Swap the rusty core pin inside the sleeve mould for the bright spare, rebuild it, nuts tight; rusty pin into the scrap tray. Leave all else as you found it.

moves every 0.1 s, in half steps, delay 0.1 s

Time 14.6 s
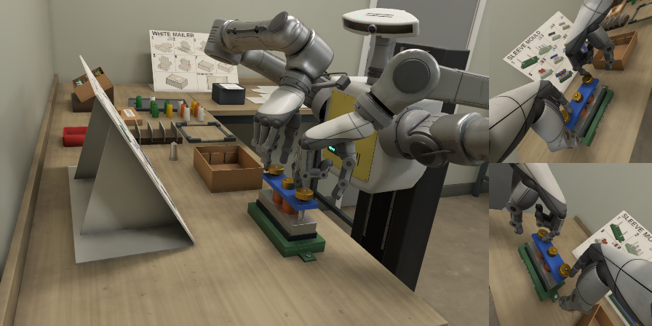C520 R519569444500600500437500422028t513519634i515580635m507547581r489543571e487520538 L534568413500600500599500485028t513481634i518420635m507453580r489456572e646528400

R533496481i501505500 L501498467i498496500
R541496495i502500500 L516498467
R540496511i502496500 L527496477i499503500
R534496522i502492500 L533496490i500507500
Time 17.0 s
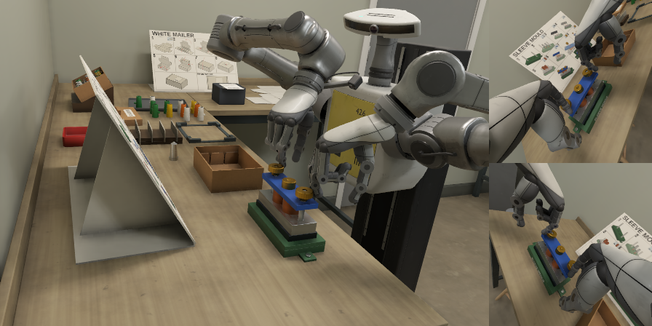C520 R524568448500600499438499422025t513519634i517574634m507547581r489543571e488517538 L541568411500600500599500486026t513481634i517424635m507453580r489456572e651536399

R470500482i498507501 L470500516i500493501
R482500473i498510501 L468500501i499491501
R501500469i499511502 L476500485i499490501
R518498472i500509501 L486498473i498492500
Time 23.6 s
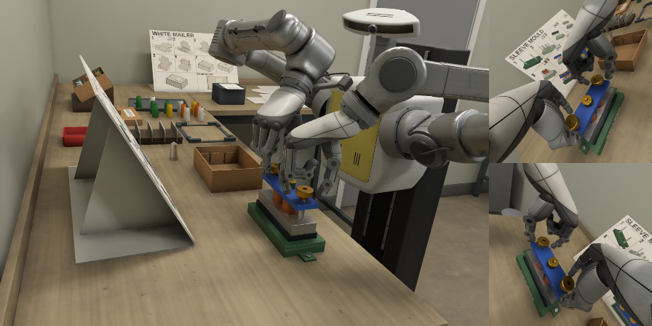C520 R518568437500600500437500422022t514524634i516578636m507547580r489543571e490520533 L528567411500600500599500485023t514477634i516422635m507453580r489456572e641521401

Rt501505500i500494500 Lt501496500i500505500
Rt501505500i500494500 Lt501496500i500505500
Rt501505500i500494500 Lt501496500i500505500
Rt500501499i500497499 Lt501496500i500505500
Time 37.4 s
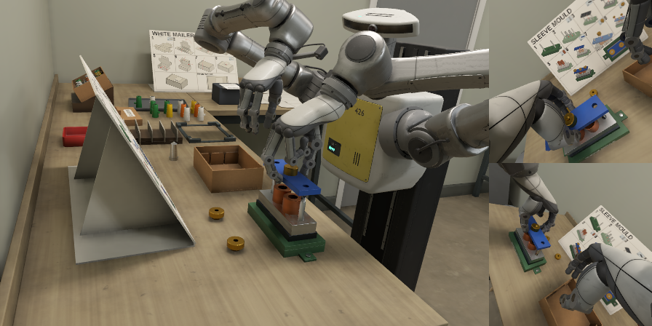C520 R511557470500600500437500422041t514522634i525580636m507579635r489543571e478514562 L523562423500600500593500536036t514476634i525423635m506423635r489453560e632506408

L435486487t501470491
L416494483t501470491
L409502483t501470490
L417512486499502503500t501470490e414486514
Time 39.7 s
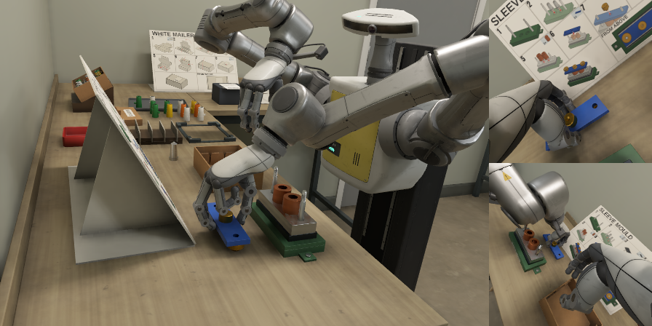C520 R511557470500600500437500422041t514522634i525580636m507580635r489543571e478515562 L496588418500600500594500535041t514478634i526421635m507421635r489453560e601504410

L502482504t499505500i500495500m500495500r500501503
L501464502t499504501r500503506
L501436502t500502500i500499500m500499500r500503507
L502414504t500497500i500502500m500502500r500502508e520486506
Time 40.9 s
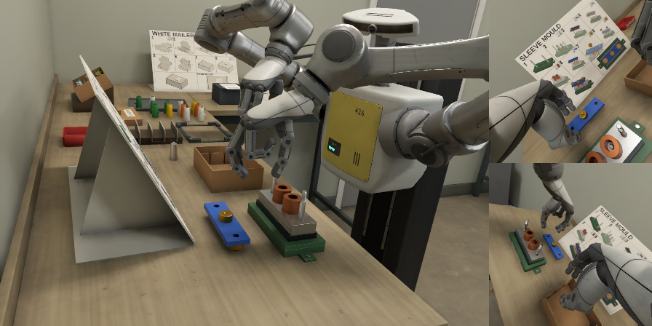C520 R511557470500600500437500422041t514522634i525580636m507579635r489543571e478514562 L514563418499600499600501505041t514477634i525420636m507420636r489457571e627509405

L562500507501532497500
L551504506501526497500
L532524503501516497500
L517544503501508497500
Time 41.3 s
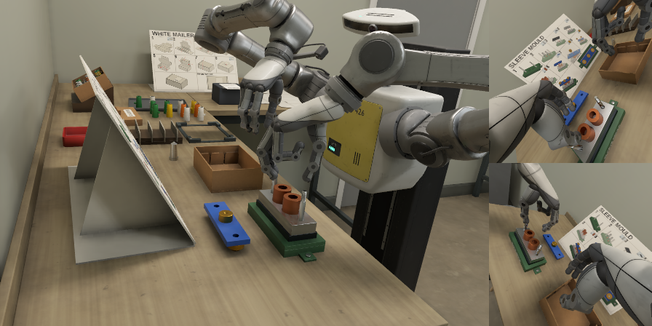C520 R511557470500600500437500422041t514522634i525580636m507579635r489543571e478515562 L524565419499600500599501486041t514478634i525421636m507420636r489457571e637517402

L508550503
L503542503500500500500t500498500i500503500m500503500
L501534502t501495500i500506500m500506500
L502526504t501495500i500506500m500506500
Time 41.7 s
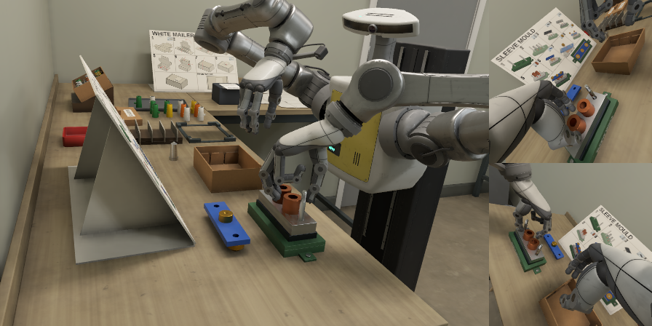C520 R511557470500600500437500422041t514522634i525580636m507579635r489543571e478514562 L525575419500600500599500485036t514476634i525424636m506423636r489457571e637519401

L502514504t501495500i500507500m500506500
Lt500501500i500507500m500506500
Li500507500m500506500
Lt500495499i500503499m500502499
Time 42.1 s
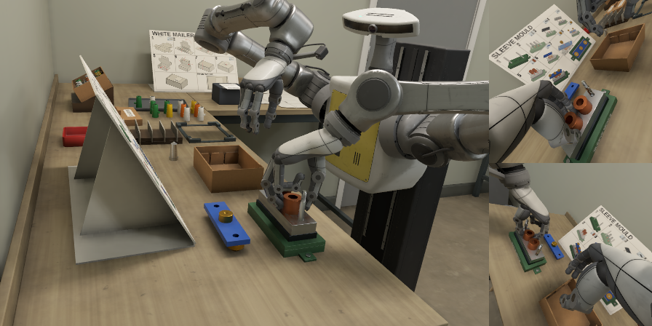C520 R511557470500600500437500422041t514522634i525580636m507580635r489543571e478514562 L525577419500600500599500485029t514476634i526431636m507429636r489457571e637519401

Lt501486497i499504498m500503497r500500497
Lt502480495i499506497m500506496
Lt502481495i499508497m500507497r500500497
Lt501483495i499509497m500508497r500500497
Lt501483496r500500497
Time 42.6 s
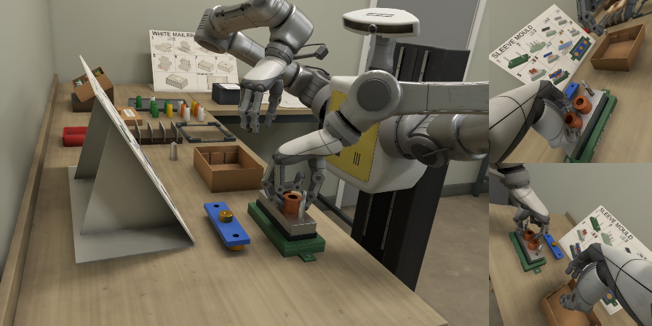C520 R511557470500600500437500422041t514522634i525580636m507580635r489543571e478514562 L525577419500600500599500485026t515472634i526430635m507429635r489456568e637519401

Lt501486497i498508498m500507498r500500497
L501494502t501488498i499506499m500506499r500499497
L501482502t501488497m500506498r500499497
L501470502t501488497r500499497
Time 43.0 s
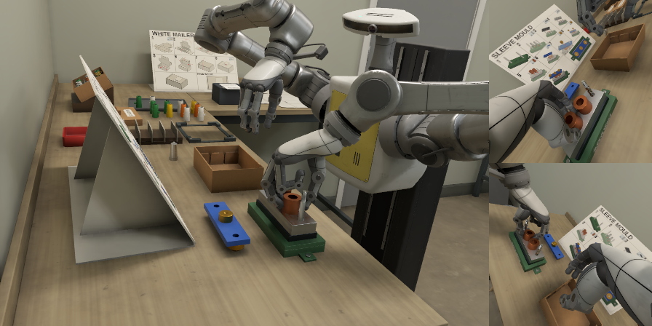C520 R511557470500600500437500422041t514522634i525580636m507579635r489543571e478514562 L525577419500600500599500485027t515472634i526430636m507428636r489456564e637519401

L502460504t501488497
R503498501 L502452504t501486497i498507498m499507498r500499498
R504500489 L502440504t502484496i498508497m499508497
R508502474 L501430502t502482496i498509497r500498499
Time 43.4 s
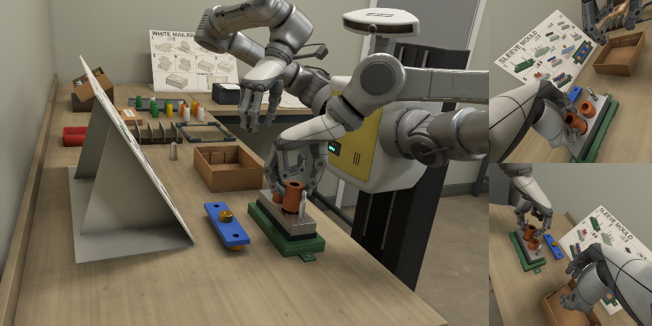C520 R511557470500600500437500422041t514522634i525580636m507579635r489543571e478514562 L525570419500600500599500485027t515472634i526430636m507429636r489455561e638518402

R515506450 L504434494t502483496
R521510429 L509446481t502483496m500508497
R525512414 L519468454t502483496
R529512406 L529484432t502483496
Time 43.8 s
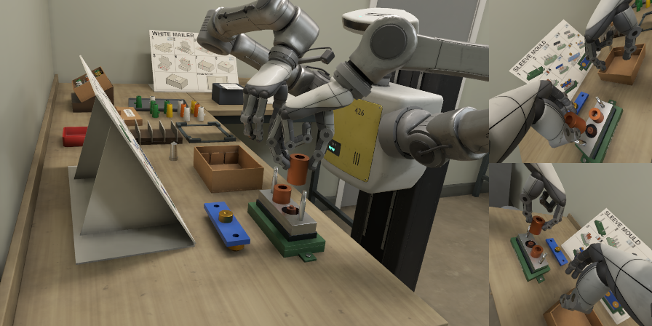C520 R513559459500600500437500422041t514522634i525580636m507580635r489543571e482515551 L526557417500600500599500485026t515472634i525430635m506429635r489453560e638516403

R530512404 L537494416t502483496
R527512407 L538498409t502483495
R522514422 L535508417t502483495
R518518442 L529520428t502483495
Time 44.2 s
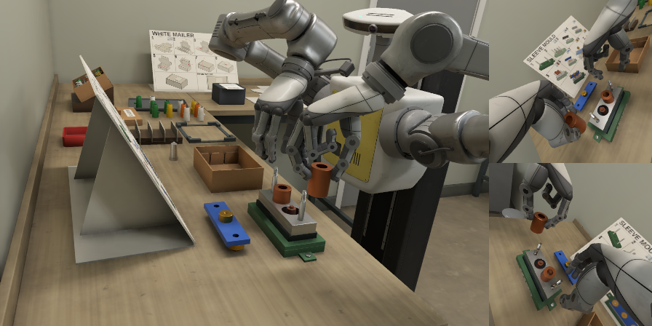C520 R520562436500600501437501422041t514522634i525580636m507580635r489543571e494517530 L534555396499600501599501485026t515472634i525430635m507429635r489453560e644525400

R510532467 L520546452t502483496
R505546487 L511570475t501483496
R502546499 L505586491t501483496
R501538502t500501500i500496499m500498500 L503588501t501483496
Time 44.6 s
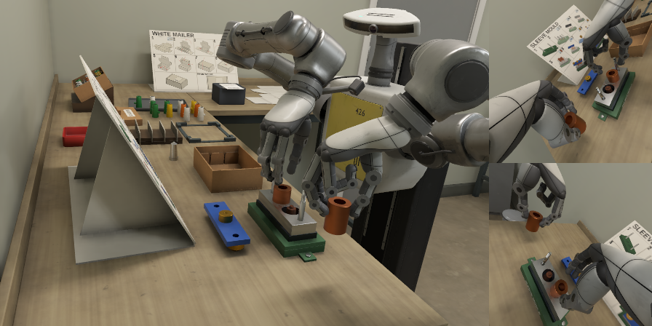C520 R521571429500600501437500422041t514522634i525580636m507580635r489543571e495522526 L538568386500600501599500485026t515472634i525430635m507429635r489453560e647530399

R502530504t501504500i500493499m500495500 L502574505t501483496
R503524503i500494500 L502554504t501482495
R502512504t501504500i500496500m500495500 L502534504t501482495
Ri500496500m500495500 L502522504t501483495
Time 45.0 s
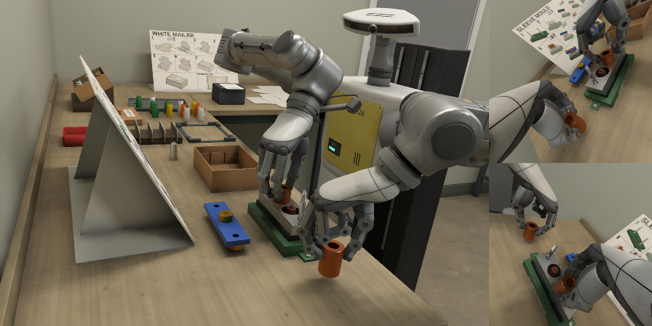C520 R522577429500600500437500422032t515526634i525573635m507575635r489543571e495525525 L538583386500600500599500485026t515472634i525430635m507429635r489453560e648532399

Rt500503500i500498500m500495500 L502510504t501483496
Rt500499500i500500499m500495500 Lt501483496
Rt500505499i500497499m500498499r500500499 Lt501483496
Rt501511498i499494499m500496498r500500497 Lt501483495
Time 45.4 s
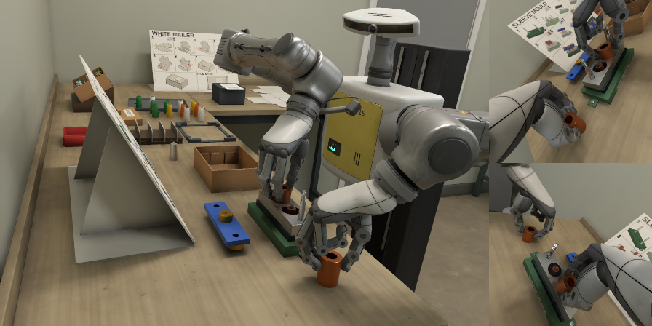C520 R521577429500600500437500422030t515526634i526572635m507571636r489543571e495525525 L538586386500600500599500485026t515472634i525430635m507429635r489453560e648532399

Rt501512498i499494499 Lt501483495
Rt501512498i499494499m500494498r500500497 Lt501483495
Rt501511498i499493499r500500497 Lt501483496
Rt501511498r500500497 Lt501483496
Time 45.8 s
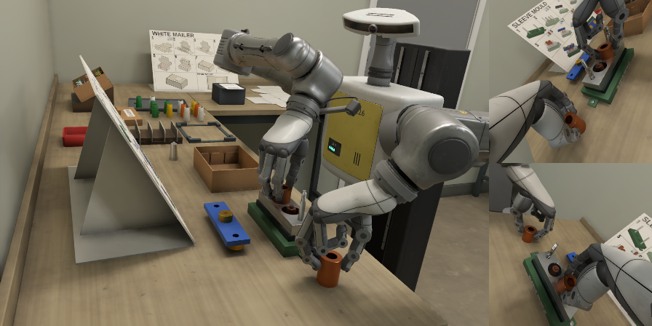C520 R522577429500600500437500422027t515528634i526571635m507571635r489543568e495525526 L538586386500600500599500485026t515472634i525430635m507429635r489453560e648532399

Rt501511497r500500497 Lt501487497i499506499m500506498
R501486502t501511497r500501497 Lt500495499i500502499m500502499
R501472502t501511497r500501497 L502496504t500501500i500499500m500499500
R502460504t501512497i499493498r500501497
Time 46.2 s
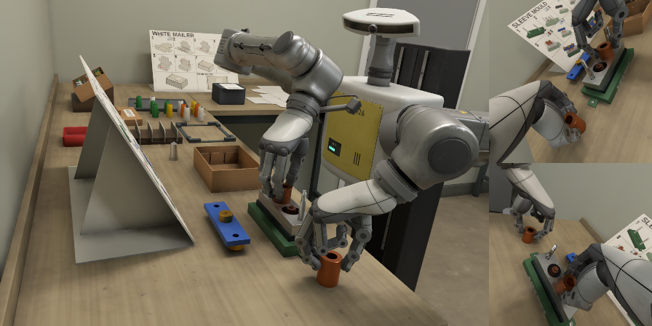C520 R521575429500600500437500422027t515528634i526571636m507571635r489544563e495523526 L538586386500600500599500485029t515473634i526429635m507428636r489453560e648532399

R502452504t501511498 L502494504i500499500m500499500
R502442504t501513497m499494498r500501498 L502480504t500501500m500499500
R502434504t501515496i499492497m499493497r500502499 L501462502t500503500i500497500m500497500
R502436510t501517495i499491497 L501436502t499507500i500492500m500493500r500501503
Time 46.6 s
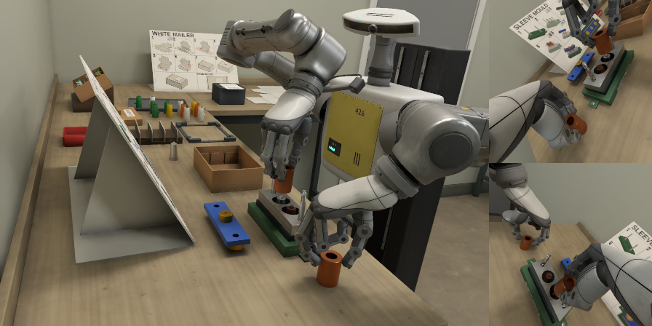C520 R522565429500600500437500422027t515528634i525571636m507570635r489545561e496519526 L538583386500600500599500485031t514475634i526428635m507426636r489453560e648532399

R501444522t501517496 L501416506t499509500i500489500m500491500r500503506
R502460545t501517496 L498416516500496500500t499509500i500489500m500490500r500503507
R503482571t501516496 L491430528500490500500t499505500r500502507
R502492589t501517496 L481456552500482500500
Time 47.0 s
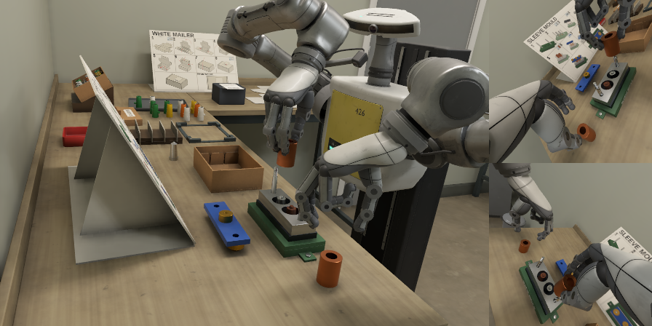C520 R522555438500600499437499422026t515528634i526571635m506570635r489547560e494512534 L537565389500600500599500489054t513485634i526415636m507414636r489456568e647529399

R504498599t501517496 L473480573500474500500r500500503
R506512592t501517496 L468494586500466500500
R505528575t501517496 L467496593500464500500
R502554549t501517496 L466498596500464500500
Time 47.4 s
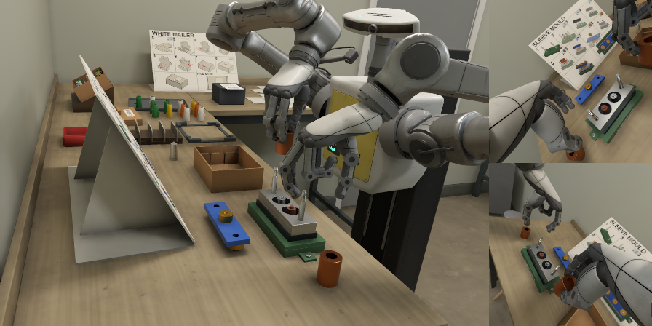C520 R523557454499600499437499422026t515528634i526571635m506570635r489547560e488511544 L531563404500600500600500509056t513486634i526414636m507414636r489456571e644526400

R501576528t501517496 L466502592500464500500e453438518
R501588513t501517496 L473510573501470502500e456452515
R502586504t501517495e484552483 L482520554501480502500
R504570500t500517495 L490542533503490501500
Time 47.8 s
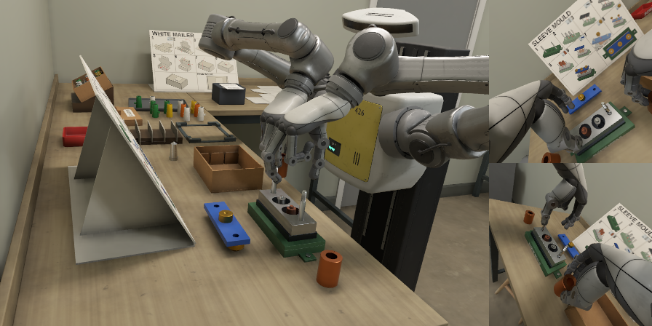C520 R523577459500600500437500422026t515528634i526571635m506570635r489547560e482520546 L524565422500600499594500534056t513486634i526414636m507413636r489456571e634512404

R503550503t500517495 L498564514503496501500
R502532504t500516496 L500562504
R502522504t500516496 L502550504t500498500i500502500m500502500
R502510504t500516496 L503538503t501495500i500505500m500506500
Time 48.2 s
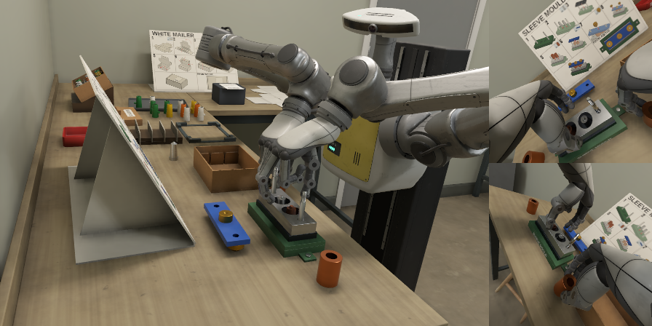C520 R523586459500600500437500422026t515528634i526571635m506570635r489547560e481525544 L523578424500600500593500536055t513485634i526414636m507414636r489456571e631512404

Rt500517496 L503528501t501495500i500505500
Rt500516496 L501516502t501495500i500505500m500506500
Rt500516496 Lt501496500i500505500m500501500
Rt500517495 Lt500498500i500501500m500502499
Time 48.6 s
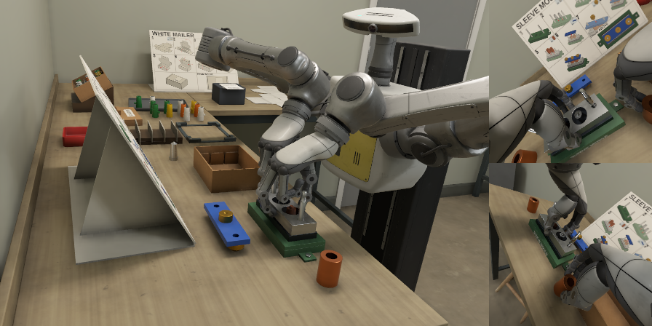C520 R523586460500600500437500422026t515528634i526571635m506570635r489547560e481525544 L523582424500600500593500536045t513481634i526419636m507419636r489456571e630513403

Rt500517495 Lt500491498i499504499m500505498r500500498
Rt500516495 Lt501484497i499507498m500508497r500500497
Rt500516496 Lt501483497i499508499m500509498r500500497
Rt500516496 Lt501483497i499509499m500509498r500500497
Rt500516496 Lt501483497r500500497
Rt500513497i499493499m500495499 Lt501478495i499511498m500511497r500500497
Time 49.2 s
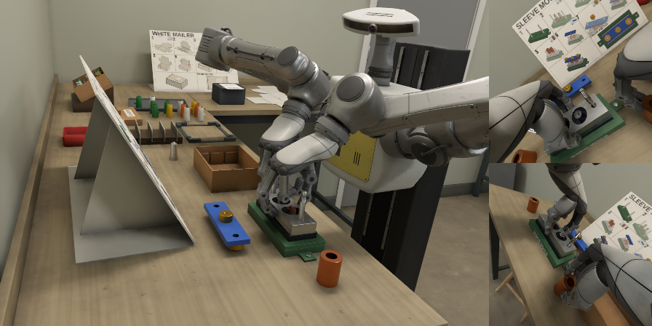C520 R523586459500600500437500422026t515528634i526571635m506570635r489547560e481525544 L523582424500600500593500536043t514479634i525420636m507420635r489456567e630513403

Rt500504499i500498499m500498499 Lt503463489i498518496m499518494r500499497
R501498502t500499500i500501500m500501500 L502496504t505454482i498523493m499523491r500499497
L502482504t505454482i498524493r500499497
R501494502i500501500m500501500 L501466502t505453482i498525493m499525491
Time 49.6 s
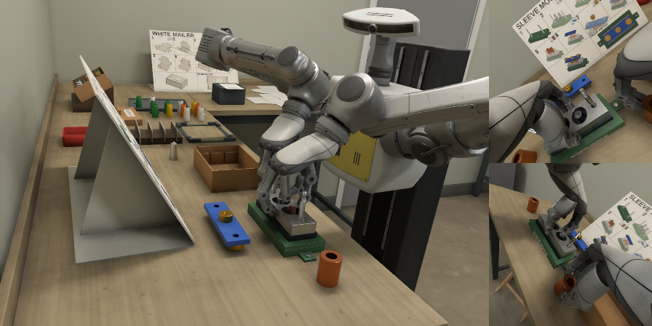C520 R523586459500600500437500422029t515526634i526572635m506571635r489547560e481525544 L523582424500600501593500536041t514478634i526421635m507420635r489455563e630513403

R502480504t500500499i500501500m500501500 L501448502t505454482r500499498
R502462504t500498500i500503500m500503500 L502432504t505453481
R502436504t499494500i500507500m500507500r500499503 L502428504t505453481r500498499
R500414504t500500501i500499500m501500500r500497511 L502432504t505453481
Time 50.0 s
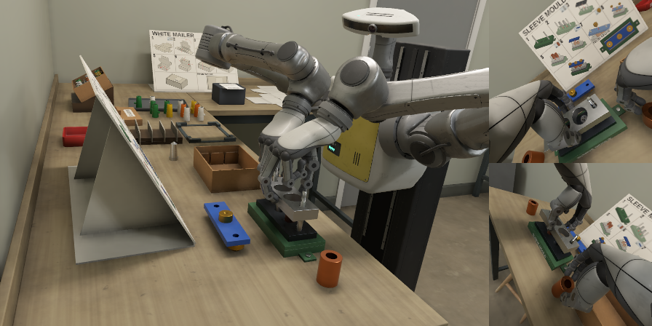C520 R523580459500600500437500422033t514525634i526574635m506574635r489547561e482521545 L523572424500600501593500536041t514479634i526421635m507421636r489454561e633511405

R493408510i500499500m501500500 L501436502t505453481e499492507
R483418521t501513498i499493499m500494499r500499505 L499440498t505453481
R463438536t500502500i500499500m500499500r500500502 L496460476t505453481
R449460547t500501500 L491478454t505453481
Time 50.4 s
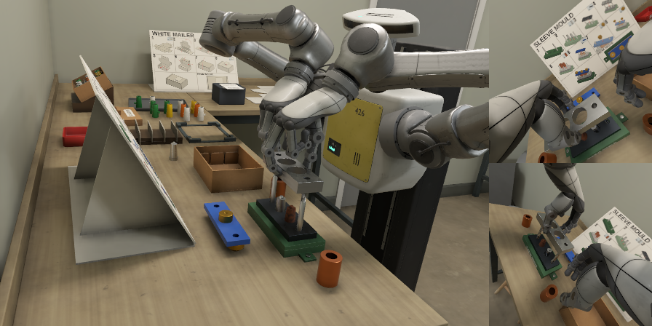C520 R520562462500600500437500422026t515530633i526572635m507572635r489544571e482514553 L523560422499600501593500536041t514479634i527421636m507421636r489453560e633510406

R453480543t501514496i499493498m500493498r500500499 L486490430t505453481
R467488530t500500501i500499500m500499500r500499500 L484492409t505453481
R485492515t500505499i499497500m500497500r500500499 L485494397t505453481
Rt499493502i500504502m500504502r500500501 L486496399t505453481
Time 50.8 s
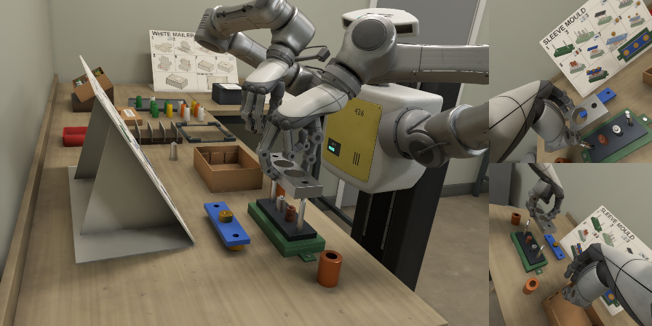C520 R511558470500600500437500422019t516534633i525569635m507569634r489543571e478514562 L520559405500600501593499536041t514479634i527421636m507421636r489453560e633511405

Ri500502501 L488510413t505453481
Rt499495501 L489528435t505453481
L492558462t505453481
L497580484t505453481e488518488
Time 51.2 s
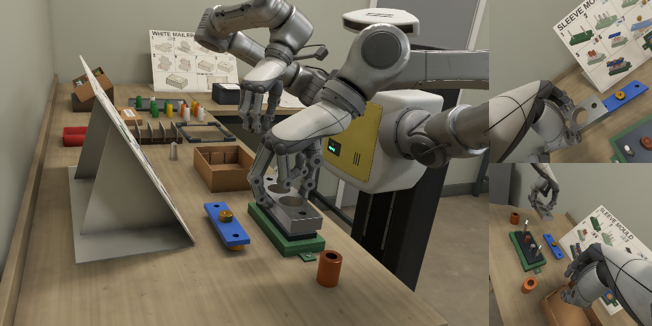C520 R511558470500600500437500422026t515530634i525572636m507572636r489543571e478514562 L517565387500600501593499536041t514479634i527421636m507421636r489453560e629512404

L501590497t505453481
L502584505t505453481
L501564508498500501500t506453481
L501542506t506453481
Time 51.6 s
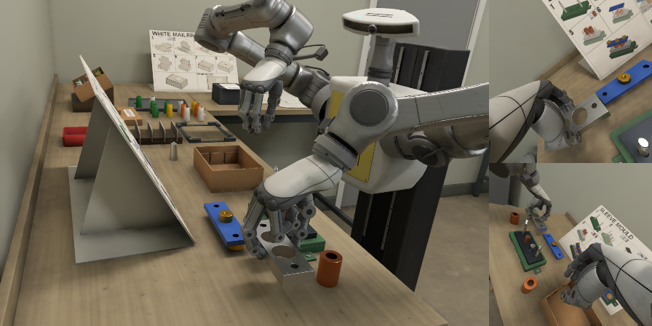C520 R511558470500600500437500422027t515529634i525572636m507572636r489543571e478514562 L516582386500600501593500536041t514479634i527421636m507421636r489453560e628515402

L502526505t506453481
L502514505t506453481
L502506505t506453481
Lt506453481
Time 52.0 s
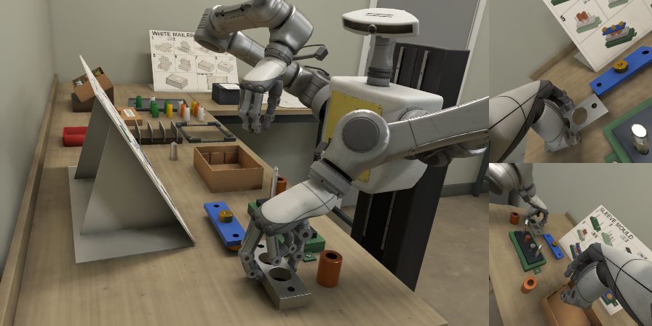C520 R511558470500600500437500422027t515529634i525572636m507572636r489543571e478514562 L516591386500600500593500536041t514479634i527421636m507421636r489453560e626515401

Lt506453481
Lt506453481
L502500504t504463488i497519495m499519493
L502498504t501487498i499506499m500507499
Lt500501500i501500500m500500501
L501498502i501499500m500499500
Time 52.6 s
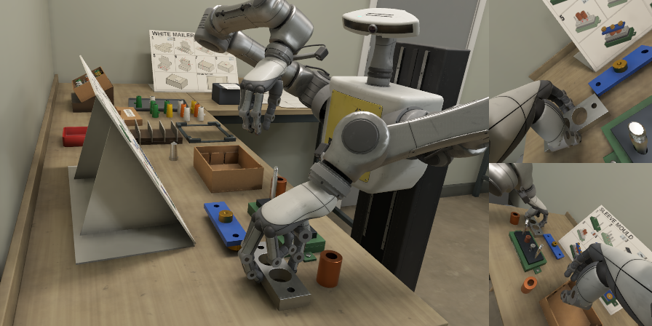C520 R511558470500600500437500422027t515529634i525572636m507572636r489543571e478514562 L516591386500600500593500536043t514480634i526421636m507420636r489453560e626515401

hold
Lt500499500i500499500m500499499
L503494503t500502500i500497500m500497500
L502480504t499506499i499493499m500494499r500502503
L501462502t499507500i499492500m500492500r500503507
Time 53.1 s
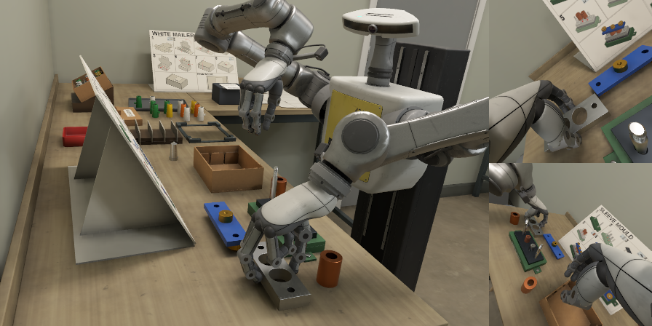C520 R511558470500600500437500422027t515529634i525572636m507572636r489543571e478514562 L517590386500600500593500536049t513482634i527417636m507417636r489453560e626515401

L501436502t499504500r500503507
L502414504t500501500i499499500m499498500r500501506
L501404508t500499500m499501500r500500504e507490506
L504408514i500501500r500500503e505488507
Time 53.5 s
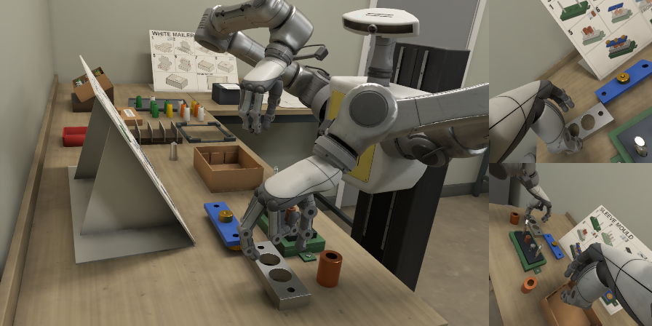C520 R511558470500600500437500422027t515529634i525572636m507572636r489543571e478514562 L516578386500600500593500536061t512488634i526411636m507410636r489456568e629514403

L507432536m500501500
L510458561498500501500
L514480586
R502498504 L519494603
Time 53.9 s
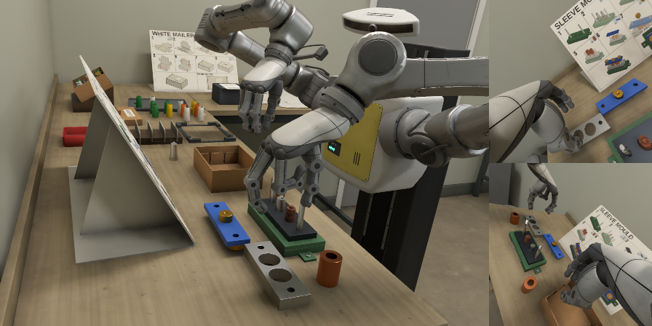C520 R511558470500600500437500422027t515529634i525572636m507572636r489543571e478514562 L518563396499600499593501536059t512487634i526412636m507412636r489456571e633513404

L520498609501500502500
L520500605
L517510587
L510524563500500500500
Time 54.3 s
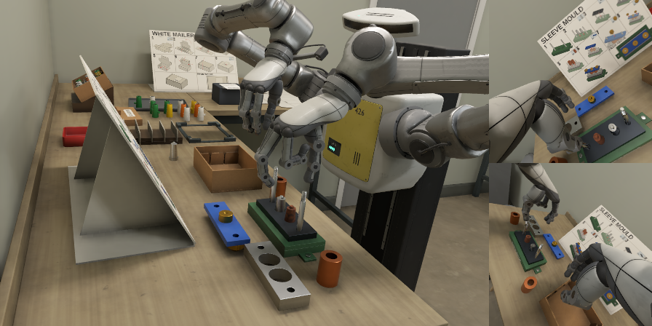C520 R511558470500600500437500422027t515529634i525572636m507572636r489543571e478514562 L522563415498600499593503536059t512487634i526412636m507412636r489456571e634512404

L505550535
L502572514e487512490
L502574505
L503564503
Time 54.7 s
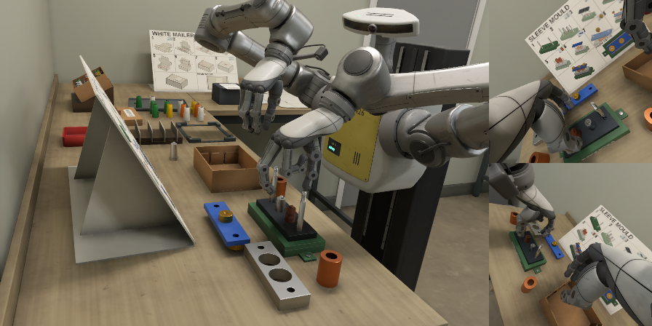C520 R511558470500600500437500422027t515529634i525572636m507572636r489543571e478514562 L523573424498600498593503537059t512487634i526412636m507412636r489456571e632512404

L502546504
L502530504
L503520501
L501516502
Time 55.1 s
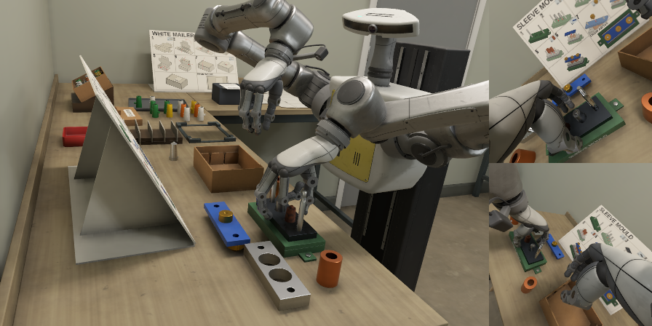C520 R511558470500600500437500422027t515529634i525572636m507572636r489543571e478514562 L523585424498600499593502537059t512487634i526412636m507412636r489456571e630514403

L502510504
hold
Lt500499500
hold
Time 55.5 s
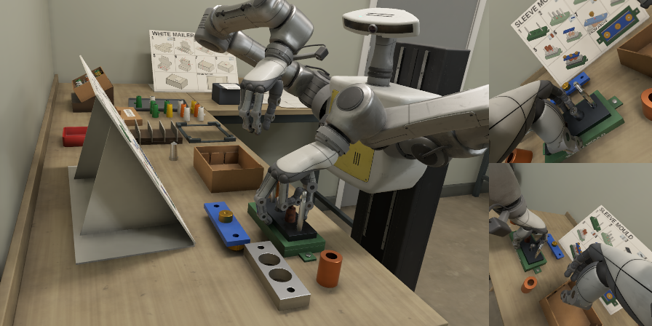C520 R511558470500600500437500422027t515529634i525572636m507572636r489543571e478514562 L523587424497600499593503536059t512487634i526412636m506412635r489456571e630514402

Lt500498500i500502500m501501500
L501502502t500499500i500505500m501505500
Li500501500
Lt500499500m500505500
Lt500499500m500505500
hold
Lt501490499i499505499
Lt502471495i499514498m499512497r500500497
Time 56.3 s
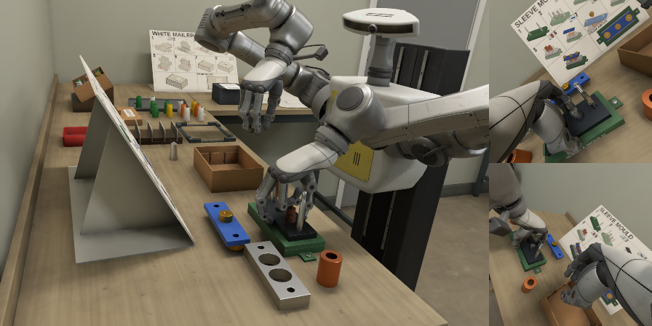C520 R511558470500600500437500422027t515529634i525572636m507572636r489543571e478514562 L523587424497600499593503536057t512488634i526413635m507416635r489456571e630514402

Lt504455487i498521496m499520493
Lt505451485i498521496m499522493r500500497
Lt506449483i498523495m499524492r500500497
Lt506449483i498523495m499524492r500500497
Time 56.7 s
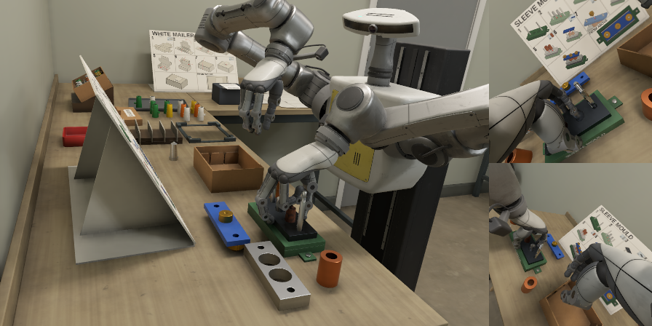C520 R511558470500600500437500422027t515529634i525572636m507572636r489543571e478514562 L523587424498600499593503536053t513486634i525417635m507417635r489456567e630514403

Lt506449483r500500497
Lt506449483r500499497
Lt506449483r500499497
Lt506449483r500499497
